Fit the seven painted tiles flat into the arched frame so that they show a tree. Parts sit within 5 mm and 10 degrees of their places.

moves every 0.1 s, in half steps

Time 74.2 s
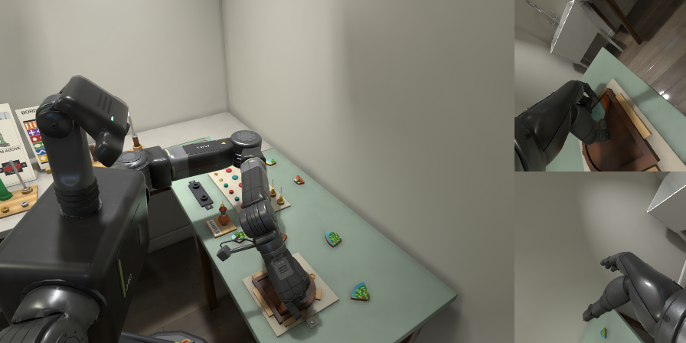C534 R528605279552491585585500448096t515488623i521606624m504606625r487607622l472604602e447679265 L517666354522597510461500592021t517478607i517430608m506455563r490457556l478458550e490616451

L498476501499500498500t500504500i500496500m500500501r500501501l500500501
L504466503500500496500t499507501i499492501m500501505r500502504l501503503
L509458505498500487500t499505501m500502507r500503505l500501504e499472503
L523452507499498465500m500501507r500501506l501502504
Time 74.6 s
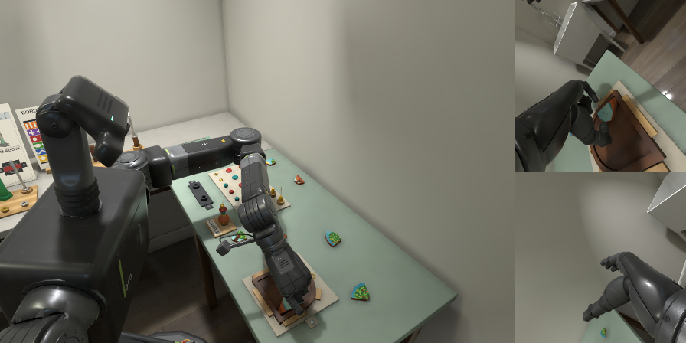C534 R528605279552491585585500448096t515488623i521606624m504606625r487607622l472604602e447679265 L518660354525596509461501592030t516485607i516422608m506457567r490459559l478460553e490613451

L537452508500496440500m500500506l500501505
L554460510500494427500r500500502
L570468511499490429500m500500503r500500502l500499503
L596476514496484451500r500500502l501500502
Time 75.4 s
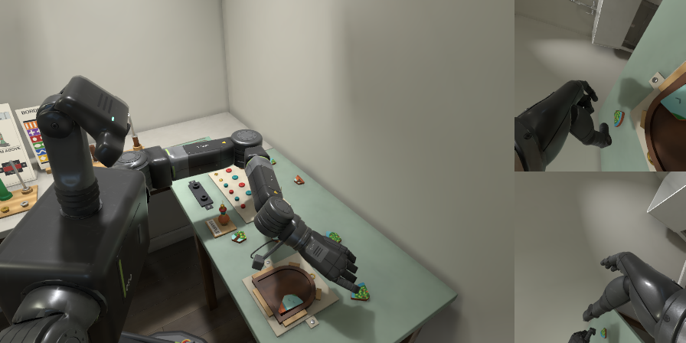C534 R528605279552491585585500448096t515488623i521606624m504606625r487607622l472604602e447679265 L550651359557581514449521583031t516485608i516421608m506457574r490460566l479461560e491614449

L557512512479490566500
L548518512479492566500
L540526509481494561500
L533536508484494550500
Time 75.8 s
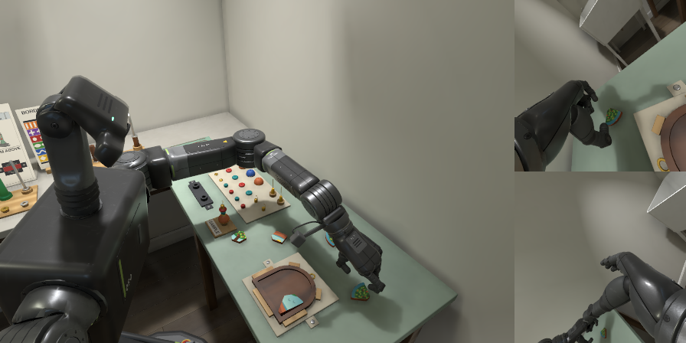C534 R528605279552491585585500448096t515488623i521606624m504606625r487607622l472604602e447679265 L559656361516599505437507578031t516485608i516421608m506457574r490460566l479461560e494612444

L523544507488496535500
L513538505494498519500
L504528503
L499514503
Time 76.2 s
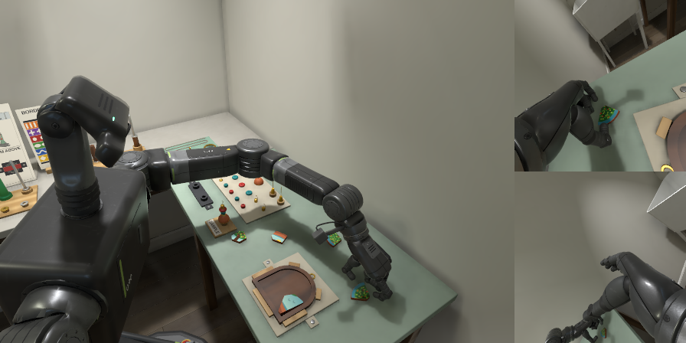C534 R528605279552491585585500448096t515488623i521606624m504606625r487607622l472604602e447679265 L562663361499600500436500576031t516485608i516421608m506457574r490460566l479461560e495617439

hold
hold
hold
hold
L499512503
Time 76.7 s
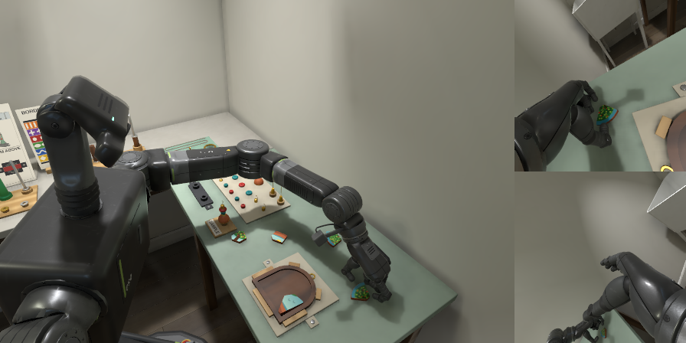C534 R528605279552491585585500448096t515488623i521606624m504606625r487607622l472604602e447679265 L562664361500600500436500576031t516485608i516421608m506457574r490460566l479461560e495617439

L501526502
L499530503
L498520501
hold
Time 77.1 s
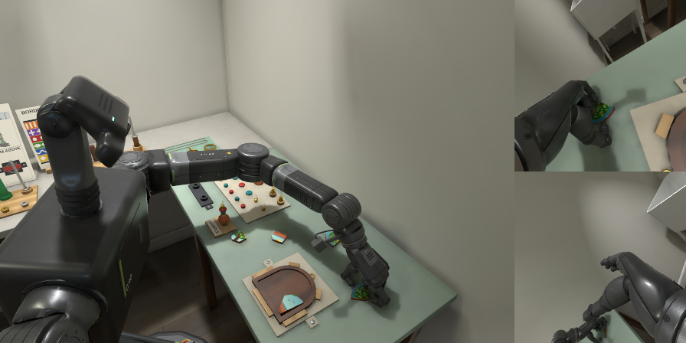C534 R528605279552491585585500448096t515488623i521606624m504606625r487607622l472604602e447679265 L562670361500600500436500576031t516485608i516421608m506457574r490460566l479461560e495620439

L498502501
hold
hold
Lt500495499i500505499
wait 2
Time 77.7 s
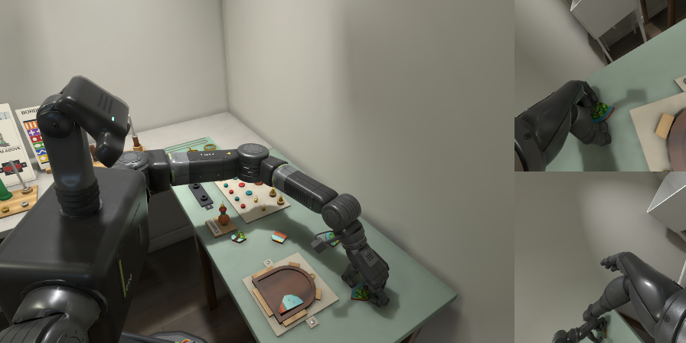C534 R528605279552491585585500448096t515488623i521606624m504606625r487607622l472604602e447679265 L562670361500600500436500576026t516482607i516425608m506457574r490460566l479461560e495620439

Lt501496499i501505500
Li501505500
Lt501497500i500502500
Lt499500500i500501499
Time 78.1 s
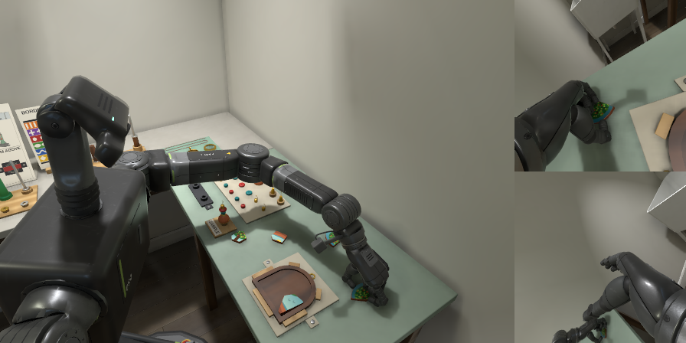C534 R528605279552491585585500448096t515488623i521606624m504606625r487607622l472604602e447679265 L562670361500600500436500576022t517479607i517428608m506457574r490460566l479461560e495620439

Lt499498499i500504498m500500497r500500497l500499498
Lt500497499l501500497
L498496501t501495499i501505499m500500497r500500497l501500497
L498490501i501505499m500500497r500500497l501500497
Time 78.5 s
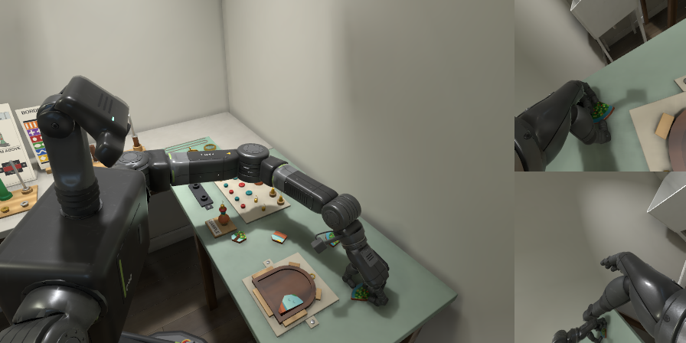C534 R528605279552491585585500448096t515488623i521606624m504606625r487607622l472604602e447679265 L562670361500600500436500576022t516479606i517429607m506457571r490460563l479461557e495620439

L498482501m500500497r500500497e502488499
L496472502m500500497r500500497l500500498e501480502
L497466504m500500497r500500497l500500498
L497468504
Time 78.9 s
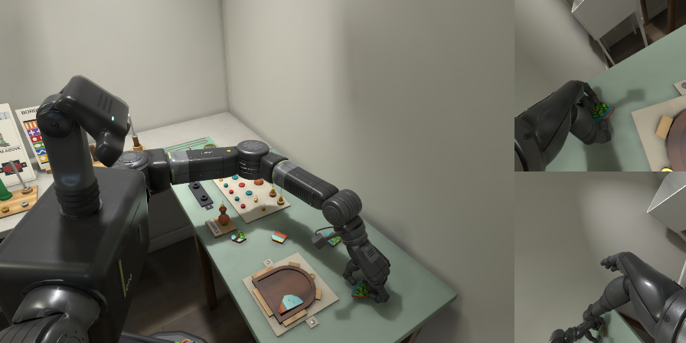C534 R528605279552491585585500448096t515488623i521606624m504606625r487607622l472604602e447679265 L562666361500600500436500576021t517479607i517429607m506457567r490460559l479461554e495617439

Lm500500497r500499498l500499498
hold
hold
L496482502499500498500m500499498r499499499l500499499
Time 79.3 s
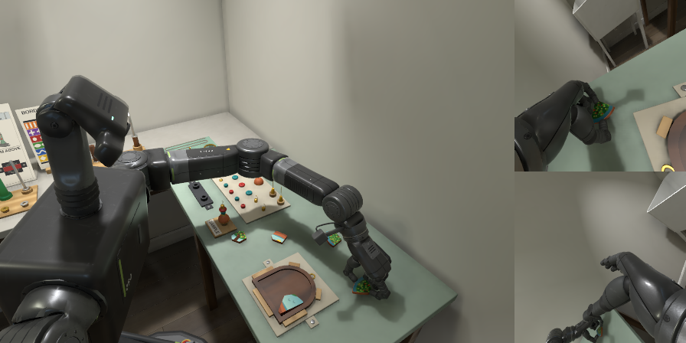C534 R528605279552491585585500448096t515488623i521606624m504606625r487607622l472604602e447679265 L562664361500600500435500576021t517479607i517429607m506457565r490459558l479460552e495616439

L490464503498504492500
L477448507495514471500
L461448512491526449500m500499499r500499499l500499499
L448454516490538434500
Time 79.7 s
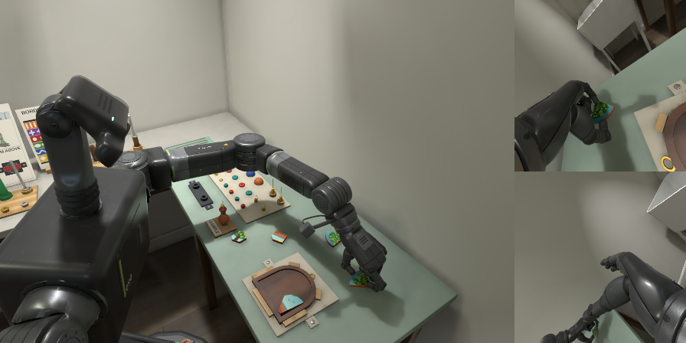C534 R528605279552491585585500448096t515488623i521606624m504606625r487607622l472604602e447679265 L559656362517598496443513581022t517479607i517429607m506456563r490458557l478459551e492615447

L439466516495546427500e444518594
L433478517506554430500
L428486517517558438500
L433492517525556459500
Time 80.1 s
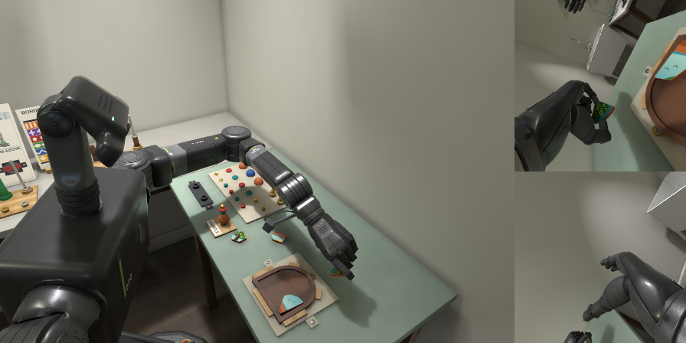C534 R528605279552491585585500448096t515488623i521606624m504606625r487607622l472604602e447679265 L548650365556581485485528595022t517479607i517429607m506455562r490458556l478458551e481617464

L436498515533554477500
L438502515541556498500
L440508514545556516500
L444512514544556536500
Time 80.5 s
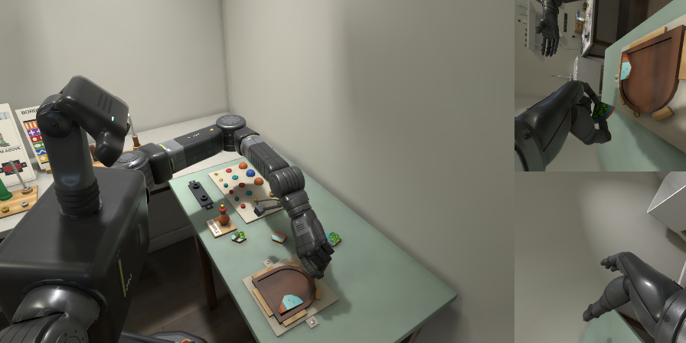C534 R528605279552491585585500448096t515488623i521606624m504606625r487607622l472604602e447679265 L536651368556581484522504597022t517479607i517429607m506455562r490458556l478458551e479609466

L450518511543556552500
L455522508537552562500
L462526505532546565500
L469532504524534555500
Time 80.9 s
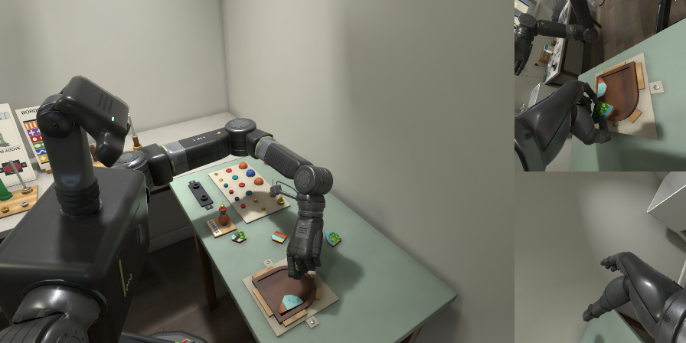C534 R528605279552491585585500448096t515488623i521606624m504606625r487607622l472604602e447679265 L527656371519598494554495584022t517479607i517429607m506455562r490458556l478458551e488609454

L477534502516524541500
L484532503509512522500
L490526503e506510486
L495514503e501502497
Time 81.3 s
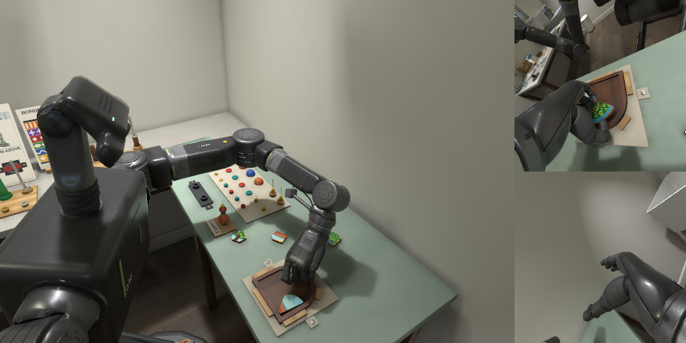C534 R528605279552491585585500448096t515488623i521606624m504606625r487607622l472604602e447679265 L523663371500600500564500577022t517479607i517429607m506455562r490458556l478458551e492612446

Le500498500
hold
L498498501
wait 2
L498504501
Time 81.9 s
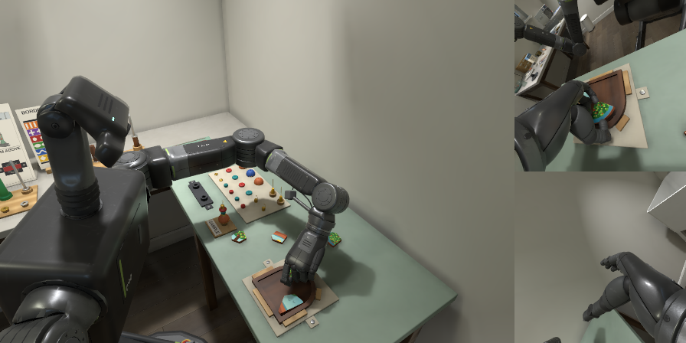C534 R528605279552491585585500448096t515488623i521606624m504606625r487607622l472604602e447679265 L523664371500600500564500577022t517479607i517429607m506455562r490458556l478458551e492612446

L500510500
L500512500
L501510502
L500506504
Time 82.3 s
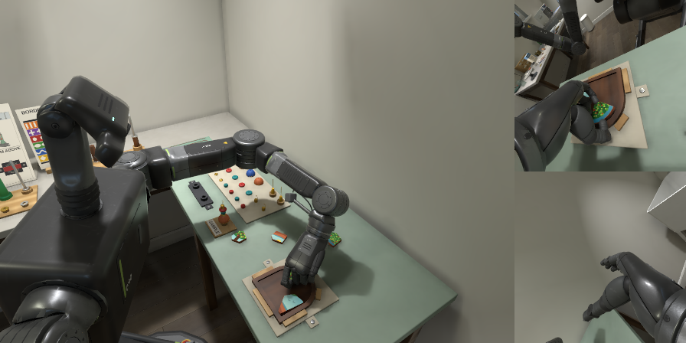C534 R528605279552491585585500448096t515488623i521606624m504606625r487607622l472604602e447679265 L523666371500600501564500577022t517479607i517429607m506455562r490458556l478458551e492613446

L501502506
hold
hold
hold
L499498503t500497499i501504499r500499500
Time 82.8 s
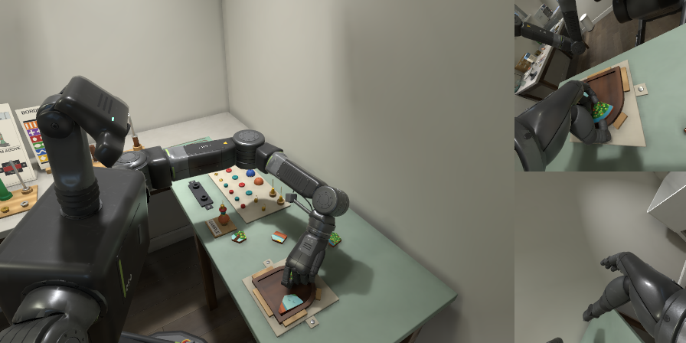C534 R528605279552491585585500448096t515488623i521606624m504606625r487607622l472604602e447679265 L523667371500600501564500577022t517478606i517428607m506455562r490458556l478458551e492613446

L498496501t500499500i500501500r500499500
L498494501t500501500i500499500r500501500
L498490501t500502500r500501500
L498484501t500502500i500499500
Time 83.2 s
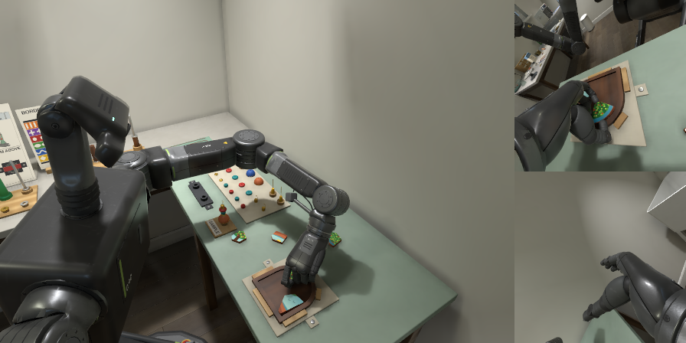C534 R528605279552491585585500448096t515488623i521606624m504606625r487607622l472604602e447679265 L523666371500600501564500577024t517480606i517427608m506455562r490458556l478458551e492613446

L497476504500502500500t499503500i500498500
L499470507501506493500t499505502i499494501m500501502r500500501l500501501
L500464513505514482500t499504501m500501506r500501502
L499464525512530461500i499497500r500501506l500501504e491454518
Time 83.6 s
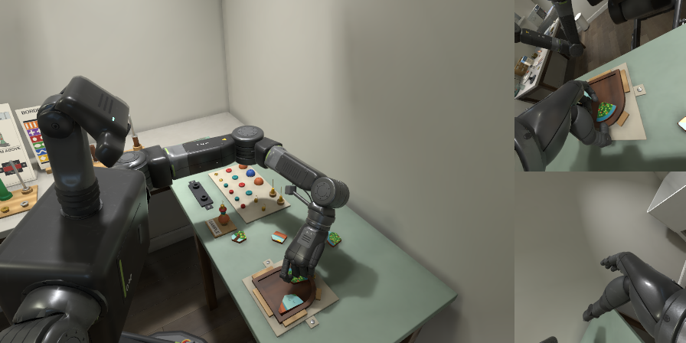C534 R528605279552491585585500448096t515488623i521606624m504606625r487607622l472604602e447679265 L524660373508600502568493573031t516485608i516421609m506456566r490459558l478459552e492610447

L496466538522546445500m500500506r500501505l501501503e486440522
L493472546533558440500m500500506l501501506e485438519
L491478549543564446500r500500502e489442505
L489482554550568465500m500500503r500500502l500501504e497452490
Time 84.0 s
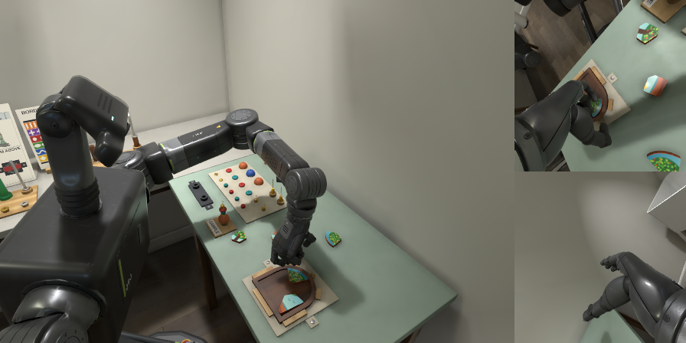C534 R528604279552491585585500448096t515488623i521606624m504606625r487607622l472604602e447679265 L524655382547587513580451536031t516485607i516421608m506456573r490459563l479461558e489599450

L487486560553570485500r500500502l500500502e503458479
L485488565554572507500r500500502
L482492569550572525500r500500502
L478500569536568547500e502480486
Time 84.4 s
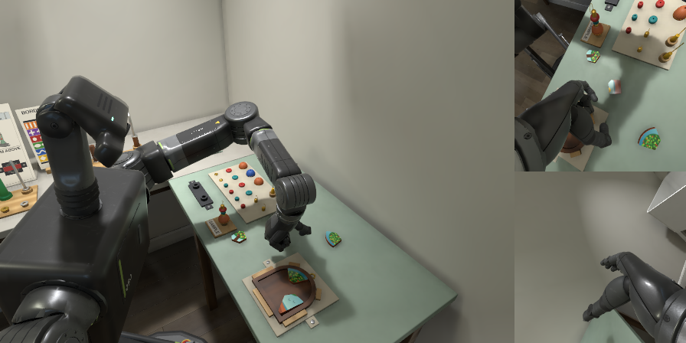C534 R528605279552491585585500448096t515488623i521606624m504606625r487607622l472604602e447679265 L522653395550585517586454477031t516485607i516421608m506456574r490459565l478461559e490592447

L478506564521562561500e495462489
L478514560502556568500e492460493
L479522553489546565500e495492504
L481532543484532554500e501528515
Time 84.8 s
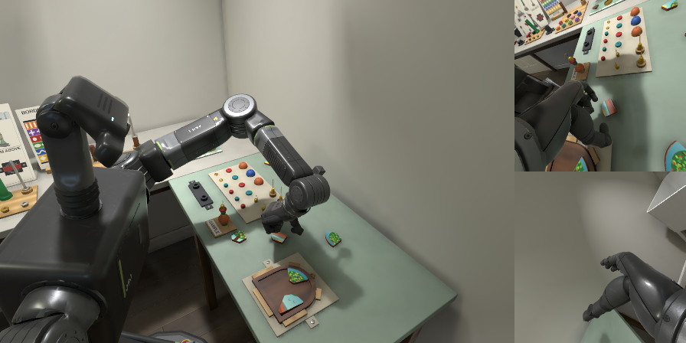C534 R528605279552491585585500448096t515488623i521606624m504606625r487607622l472604602e447679265 L516657406514599506583492446031t516485607i516421608m506456574r490459566l478461559e489587447

L483540533484518541500e503540516
L487538520491508522500
L492530511
L496516502
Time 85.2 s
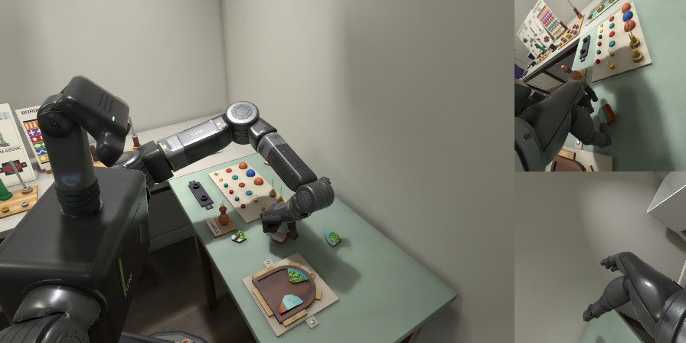C534 R528605279552491585585500448096t515488623i521606624m504606625r487607622l472604602e447679265 L514664409500600500581500441031t516485607i516421608m506456574r490459566l478461559e489593449

hold
hold
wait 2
L498512501
L498526501
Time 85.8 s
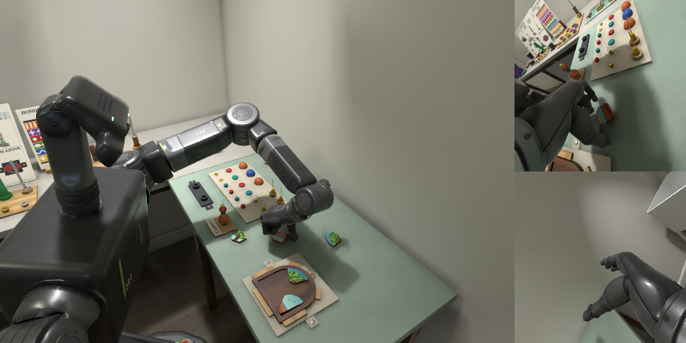C534 R528605279552491585585500448096t515488623i521606624m504606625r487607622l472604602e447679265 L514666409500600500581500441031t516485607i516421608m506456574r490459566l478461559e489594449

L498530501498502501500
L498520501
L498508501
L498502501
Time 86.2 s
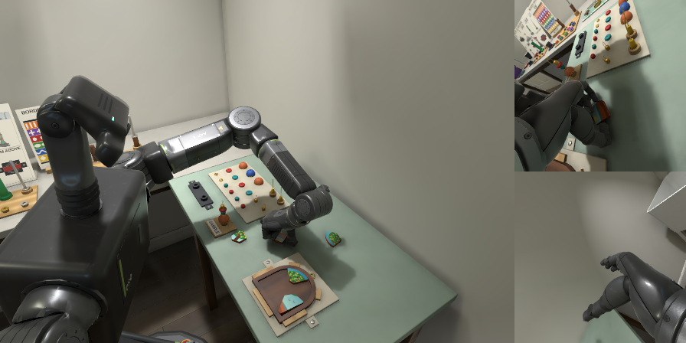C534 R528605279552491585585500448096t515488623i521606624m504606625r487607622l472604602e447679265 L514670409500600500580500440031t516485607i516421608m506456574r490459566l478461559e490597449

hold
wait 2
Lt501495499i501505499
hold
hold
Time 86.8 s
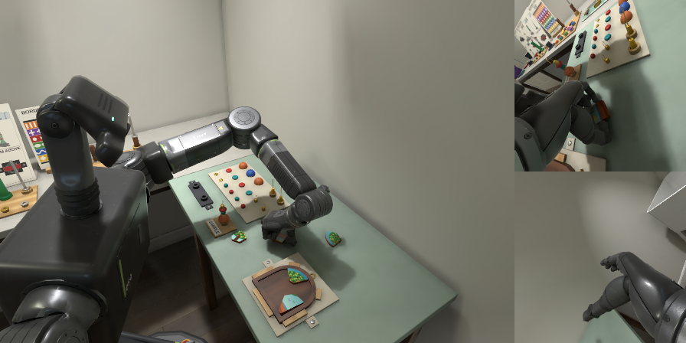C534 R528605279552491585585500448096t515488623i521606624m504606625r487607622l472604602e447679265 L514670409500600500580500440025t516481607i517426607m506456574r490459566l478461559e490597449

Lt500496499i500505500
Lt500497500
Lt500501500i499500500
Lt500499499i500502499m500500499r500500499l501500499
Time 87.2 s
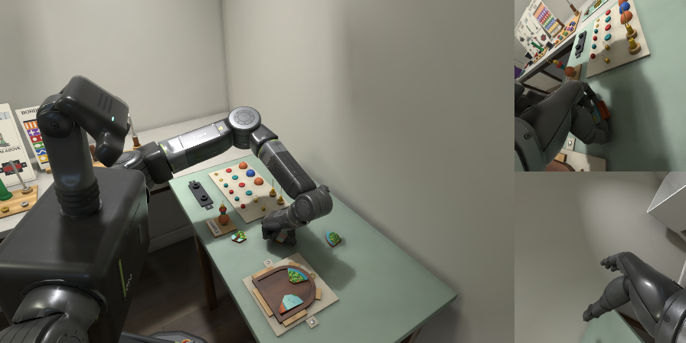C534 R528605279552491585585500448096t515488623i521606624m504606625r487607622l472604602e447679265 L514670409500600500580500440024t516480607i516427608m506456574r490459566l478461559e490597449

Lt500497499i500504498m500500497r500500497l501500497
L498496501
Lt501495499i501505499m500500497r500500497l501500497
L498490501m500500497r500500497
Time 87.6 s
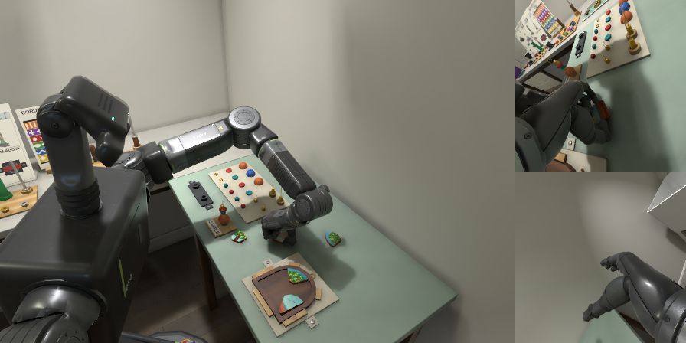C534 R528605279552491585585500448096t515488623i521606624m504606625r487607622l472604602e447679265 L514670409500600500580500440022t517479606i517428607m506456570r490460562l479460556e490597449

L498484501m500500497l500500498
L498474501m500500497r500500497l500500498e497482499
L498466501
L498470501t500496499m500500497r500499497l500499498
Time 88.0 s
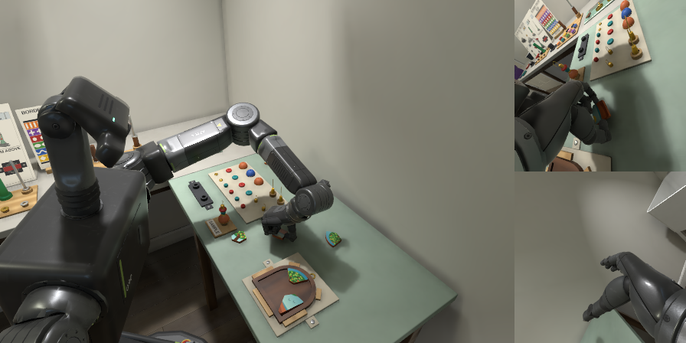C534 R528605279552491585585500448096t515488623i521606624m504606625r487607622l472604602e447680265 L514665409500600500580500440022t517479606i517428607m506456567r490460559l479460554e489594449

L498482501
Lm500500497l500499498
Lm500499498r499499498
hold
L498496501502498499500
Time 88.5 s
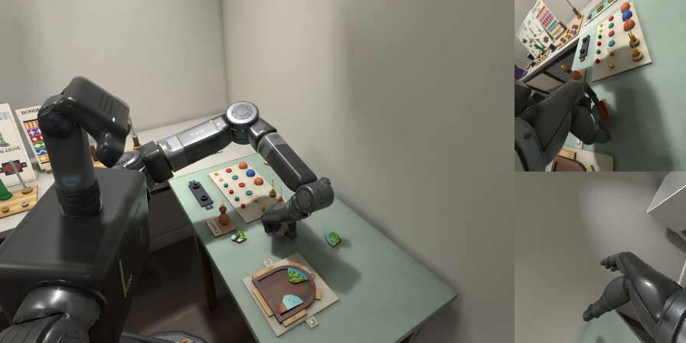C534 R528605279552491585585500448096t515488623i521606624m504606625r487607622l472604602e447680265 L514663409500600500580500441023t517479606i517428607m506455563r490458556l479459551e489593449

L498486496501496497500
L502474490500490491500r500499500l500499499
L503468479500474473500
L505468469498456454500e481464516
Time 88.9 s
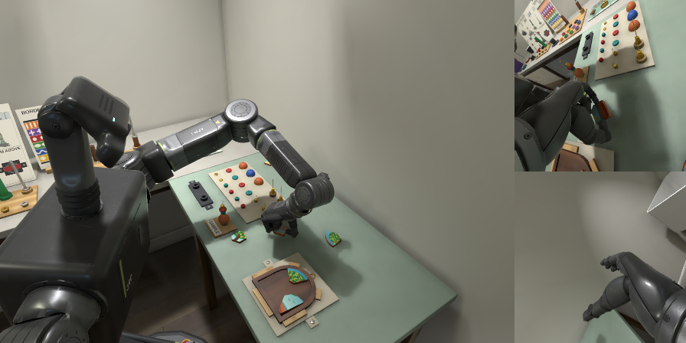C534 R528605279552491585585500448096t515488623i521606624m504606625r487607622l472604602e447680265 L515661407504600500583497444023t517479606i517428607m506455563r490458556l478458551e488591449

L504472462491442444500e472464529
L502474459482436440500e467470538
L500480458470434443500e462486550
L497484457461432448500e458494556
